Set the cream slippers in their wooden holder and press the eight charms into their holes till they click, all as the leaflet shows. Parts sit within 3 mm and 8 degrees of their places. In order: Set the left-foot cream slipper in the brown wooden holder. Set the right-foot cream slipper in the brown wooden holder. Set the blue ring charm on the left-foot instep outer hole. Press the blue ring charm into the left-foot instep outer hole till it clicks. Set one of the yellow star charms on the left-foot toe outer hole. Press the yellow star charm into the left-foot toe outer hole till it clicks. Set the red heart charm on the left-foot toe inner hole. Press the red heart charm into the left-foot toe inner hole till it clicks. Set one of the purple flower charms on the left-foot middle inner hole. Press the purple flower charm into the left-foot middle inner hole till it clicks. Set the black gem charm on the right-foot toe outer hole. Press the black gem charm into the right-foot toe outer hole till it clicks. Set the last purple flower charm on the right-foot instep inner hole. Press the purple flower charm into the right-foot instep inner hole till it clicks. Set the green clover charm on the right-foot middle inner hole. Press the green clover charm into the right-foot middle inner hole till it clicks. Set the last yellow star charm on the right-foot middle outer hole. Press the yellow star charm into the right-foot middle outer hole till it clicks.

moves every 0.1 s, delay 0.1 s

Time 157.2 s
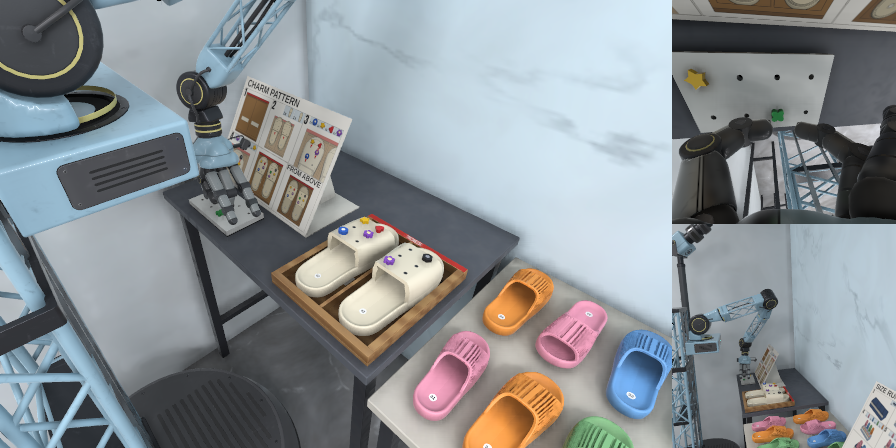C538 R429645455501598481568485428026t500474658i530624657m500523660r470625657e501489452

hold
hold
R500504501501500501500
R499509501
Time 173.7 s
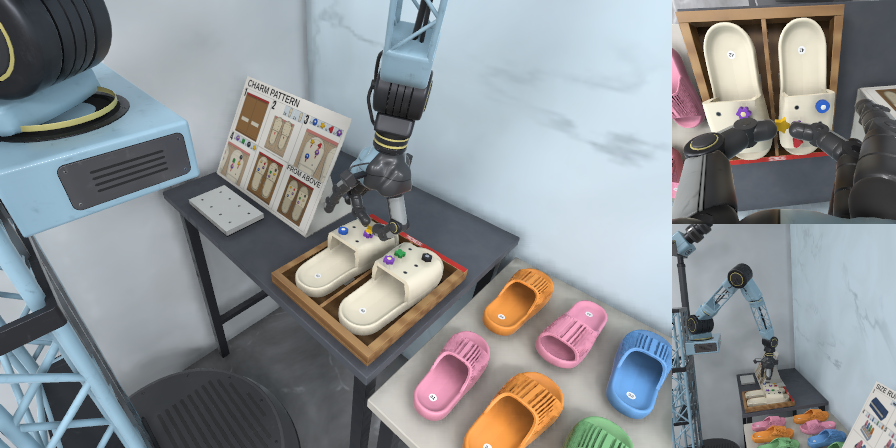C538 R525625404488599499453495588014t500479658i530600673m500516660r470605672e516452355

R547502472500532498500e500507473
R536507479500525498500e503508484
R524510487500517498500e505509493
R512507493500509499500e503505499
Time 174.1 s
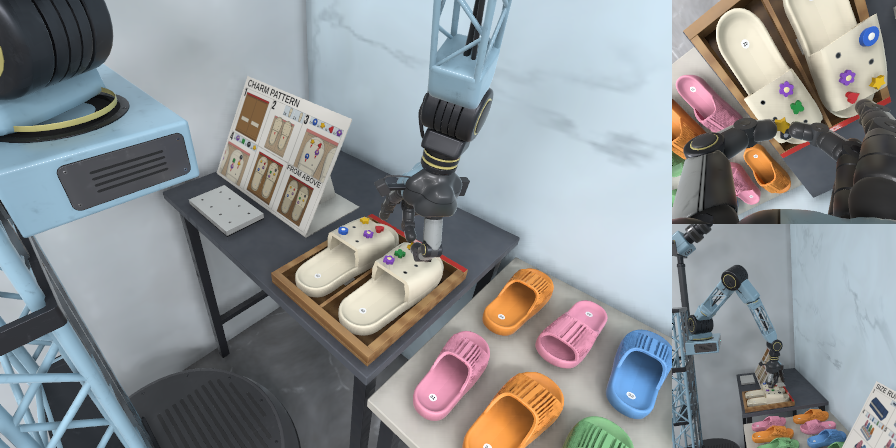C538 R541628394490599504490495599014t500479658i530600673m500516660r470605672e517456346

Re500501501
hold
R499500501
hold
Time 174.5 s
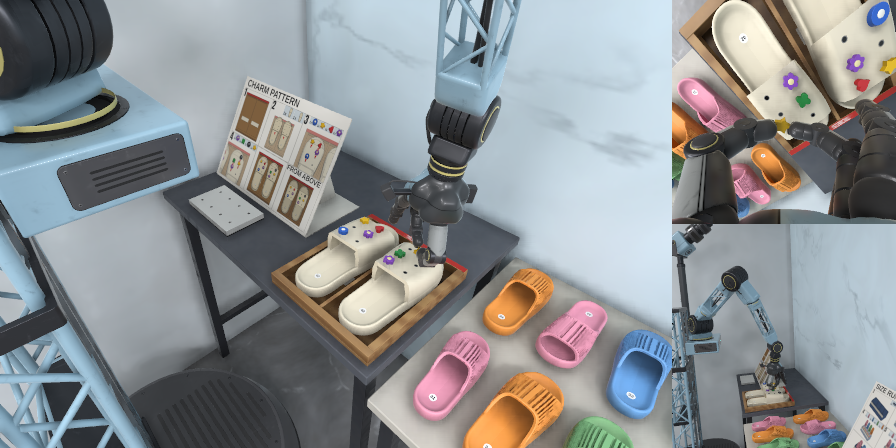C538 R542628393491599504493495600014t500479658i530600673m500516660r470605672e517457346

hold
R499504500
R500508500
R500510501
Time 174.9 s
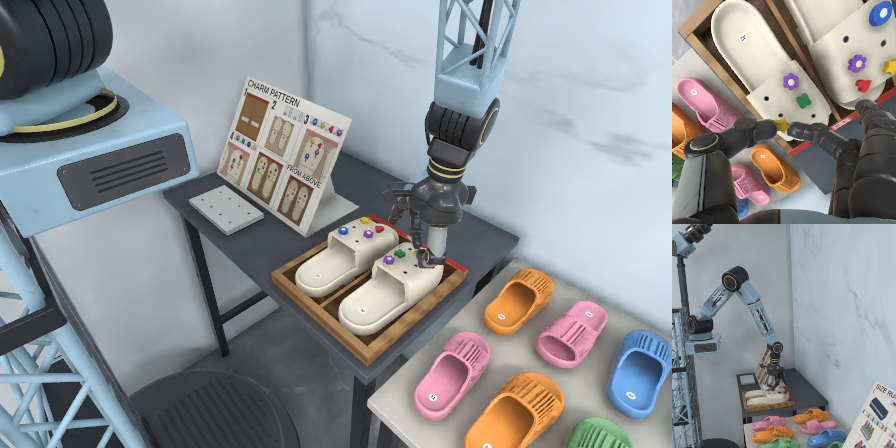C538 R542630393490599504493495600014t500479658i530600673m500516660r470605672e518458347

R500508501500499500500
R499507500
R499506499500500500500
R500505499
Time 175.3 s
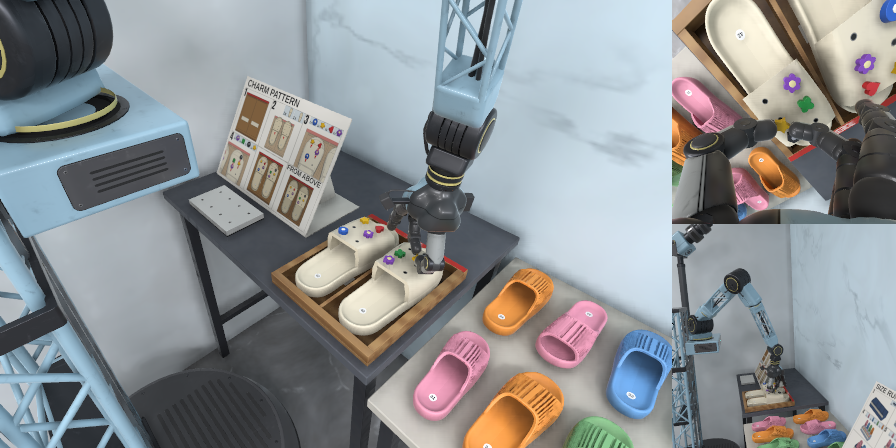C538 R542634393490599504492495600014t500479658i530600673m500516660r470605672e520461348

R500504499
R500503499
R500502498
hold
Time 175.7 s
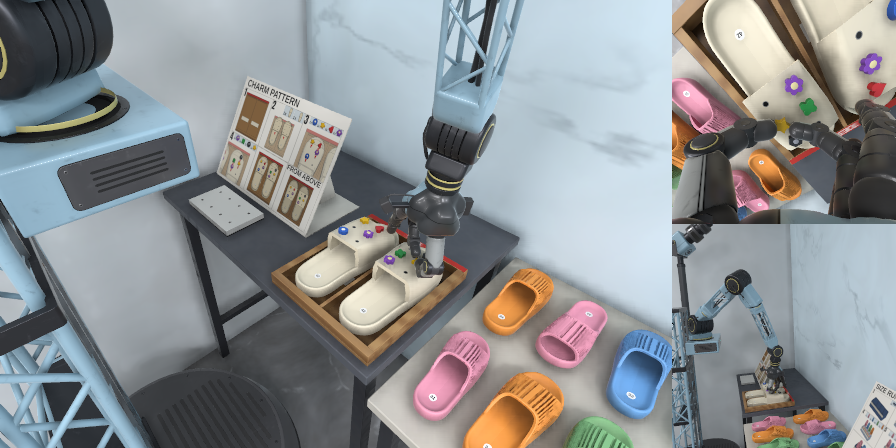C538 R542635393490599504492495600014t500479658i530600673m500516660r470605672e521461348

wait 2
R500499500t500502499m500497499r500503498
Rt500501500m500499500r500501500
R500499500t500499500m500501500
R500498501
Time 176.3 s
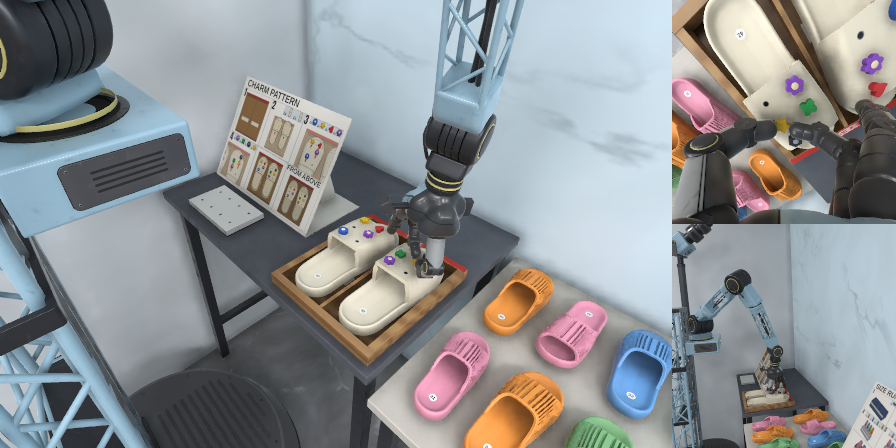C538 R542635393490599504492495600014t500479658i530600673m500517661r470605672e521461348

R500495502t500498500m500502500r500500501
R500493504t500496500i500510494m500505500r500508495
R499495510t500495500i500514491m500506500r500514490
R498499514t500497500i500515491
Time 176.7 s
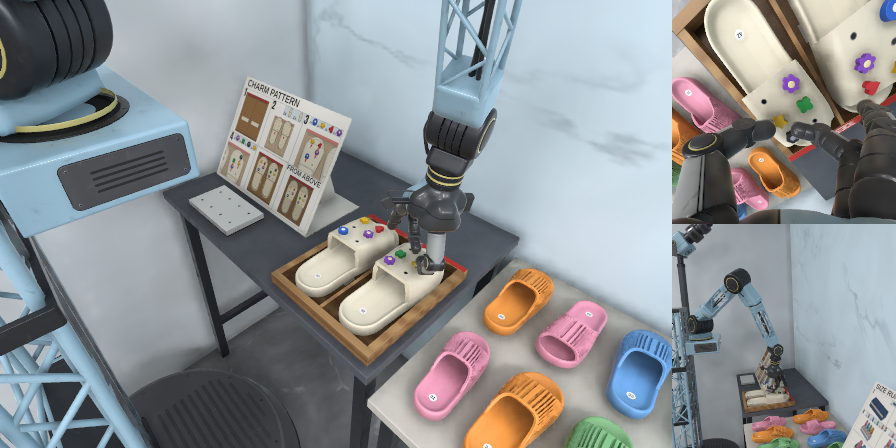C538 R542633395490599504492495600021t500476658i530607669m500521660r470612667e520460349

R498503511i500511493r500510492
R499505506i500508494r500509492
R500507500i500508494r500505496
R500509498i500507495r500505496
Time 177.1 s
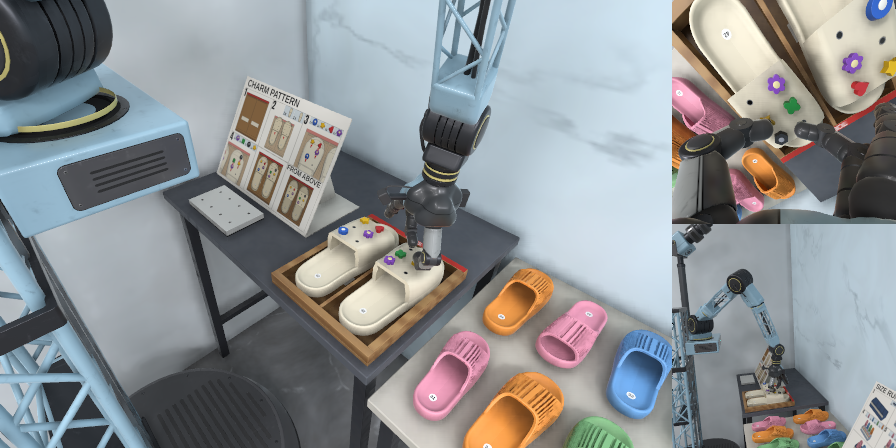C538 R541635398490599504492496600025t500475657i530620661m500523661r470620661e521461352

R499510497r500505496
R499511497t500498502i500501499
R500510498t500497504r500502498
Rt500495506i500502498
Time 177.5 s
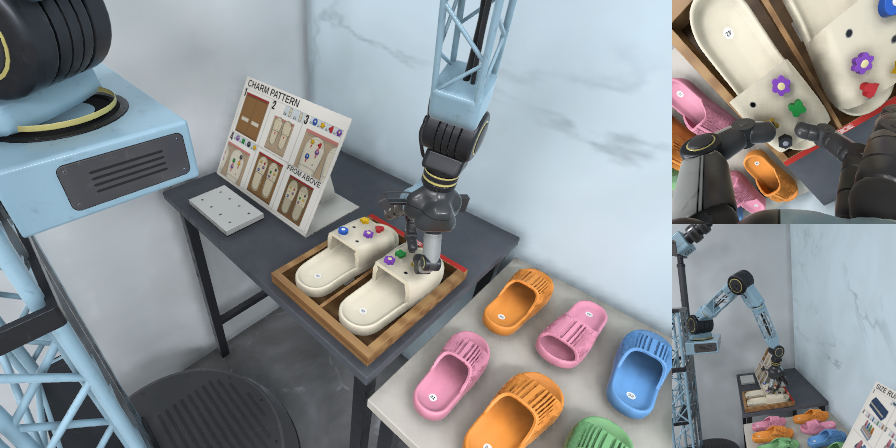C538 R541636396490600503492497600021t500479653i530623659m500523661r470624657e522462353

Rt500494507
Rt500492508
R499507501t500491509
R499500504t500490510
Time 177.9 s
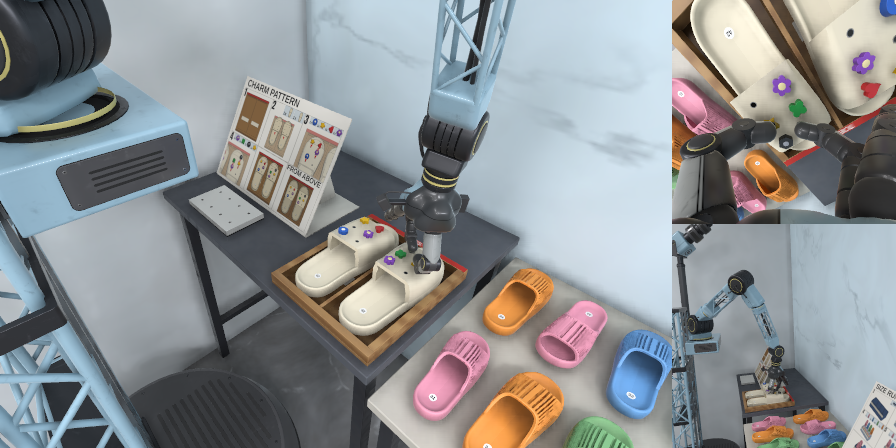C538 R541636396491600502492497600021t500478654i530623659m500523661r470625657e522462354

R500493507t500490510
R500486505t500491508
R499482501t500494504
R499486500t500502497
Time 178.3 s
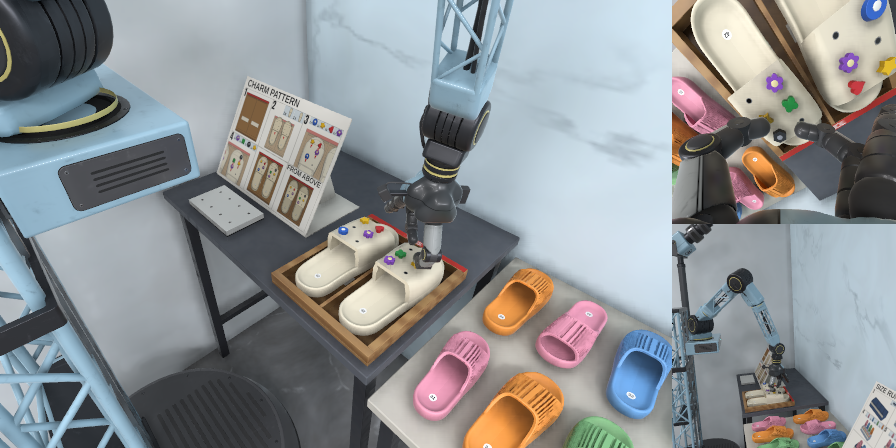C538 R541630398490599503492496600031t500469664i530623659m500523661r470625657e519458352

Rt500505495
Rt500505495
hold
R500498499t500500499m500502500
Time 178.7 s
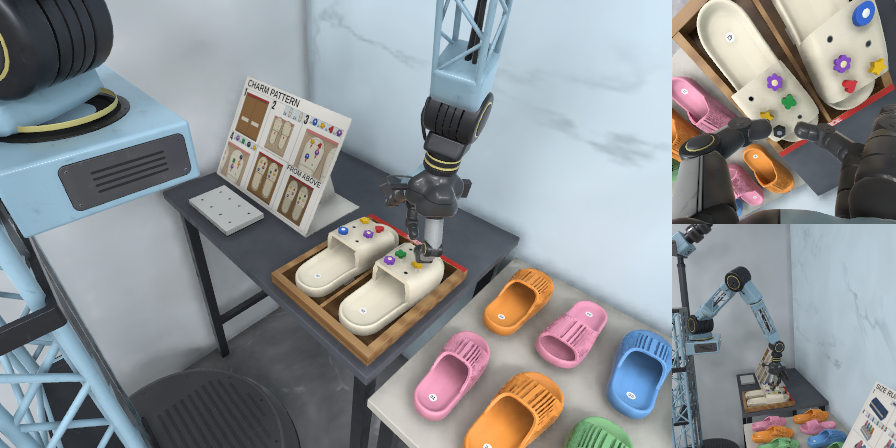C538 R541629398490599504492495600026t500473659i530623659m500523661r470625657e519457351

R499491499502500500500t500495499m500506499
R498482499505499500500t500492499m500509499
R495475498510496497500t500489502m500511502e482484468
R493473497515493494500t500488508m500511508e476480461
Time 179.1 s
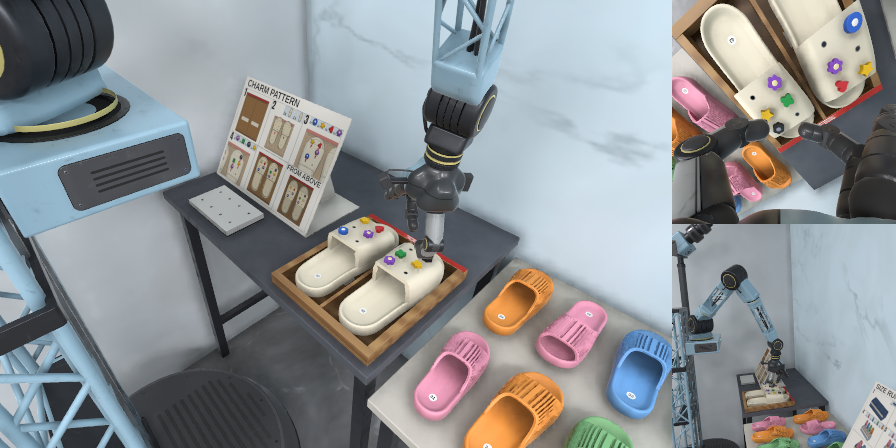C538 R540622398492599511489488599041t500467658i530623659m500531660r470625657e514453343

R489474497514492490500t500489512m500511513e473473477
R487476497510493485500t500488515m500507513e470464503
R485478499507493484500t500488511m500509509e471461525
R484480501503496488500t500488507m500511506e475465538
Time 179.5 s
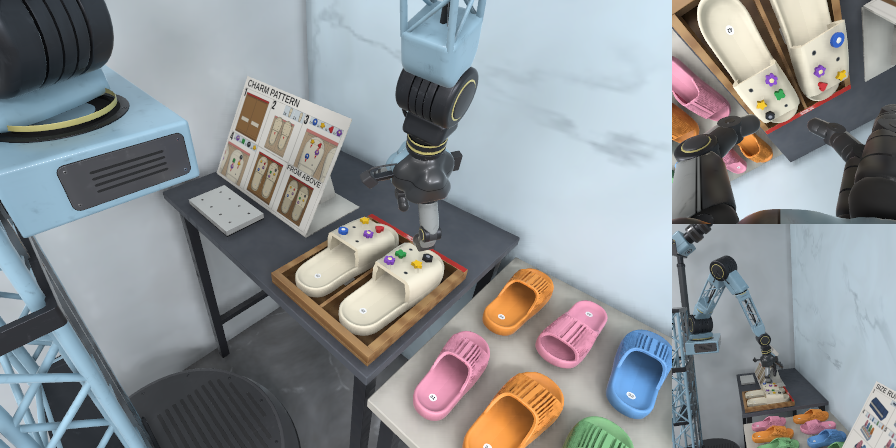C538 R535611398509596527474476594069t500452674i530623659m500544675r470625657e502438343

R488483499500498491500t500489502m500513503e479470544
R489486499498499493500t500489500m500513501e480475546
R488485500498499493500t500489499m500512500e479478546
R487483500498500494500t500489499m500512500
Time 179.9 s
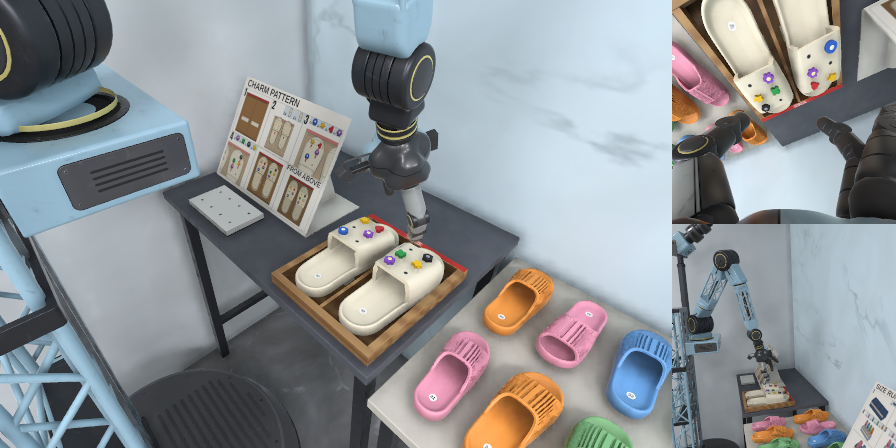C538 R530604397520594526469481593098t500438676i530623659m500560678r470625657e493427362

R486480499499500497500t500489500m500512500
R489483499t500487500m500511500
R494492498m500511500
R499499500t500488500m500511500
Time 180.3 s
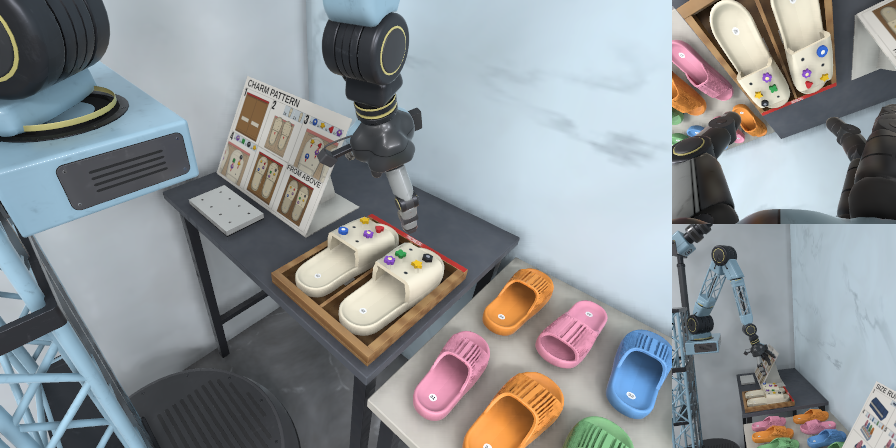C538 R526597397523594525469483593125t500425676i530623658m500574678r470625657e484420365

Rt500487500m500511500
R500500500t500488500m500511500
Rt500491500m500509500
hold
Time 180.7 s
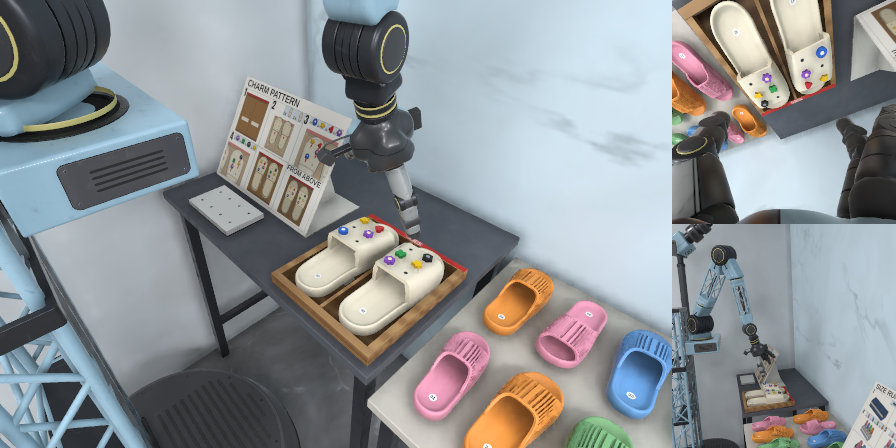C538 R526598397523594525469483593152t500411676i530623658m500588678r470625657e484420364

Rt500496500
hold
hold
hold
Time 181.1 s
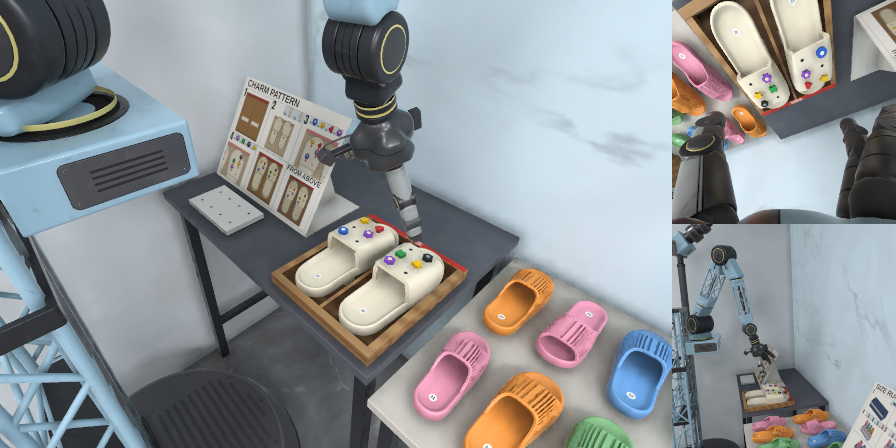C538 R526598397523594525469483593152t500407676i530623658m500590678r470625657e484420364

hold
hold
hold
hold
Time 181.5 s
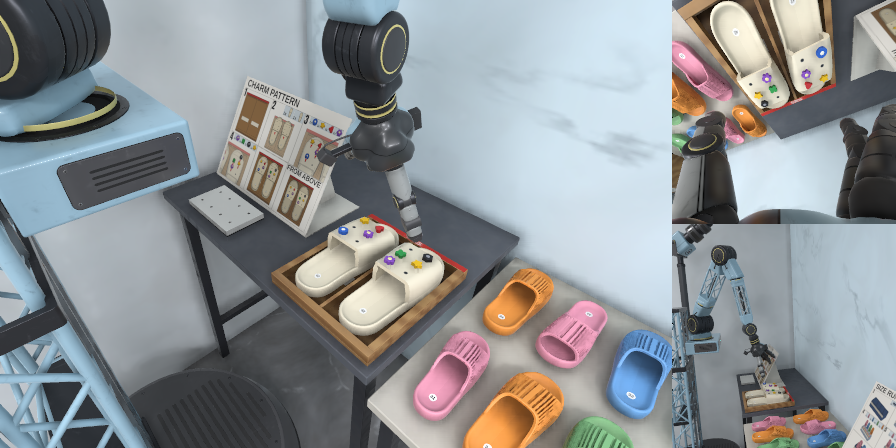C538 R526598397523594525469483593152t500407676i530623658m500590678r470625657e484420364

hold
hold
hold
hold
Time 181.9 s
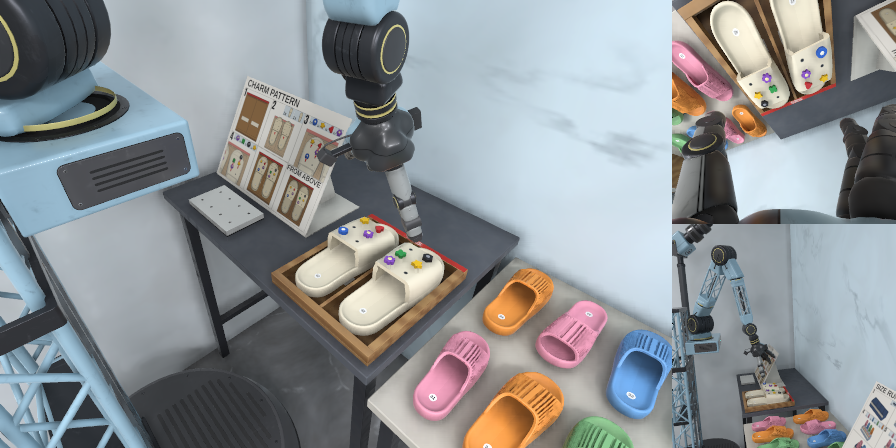C538 R526598397523594525469483593152t500407676i530623658m500590678r470625657e484420364

done
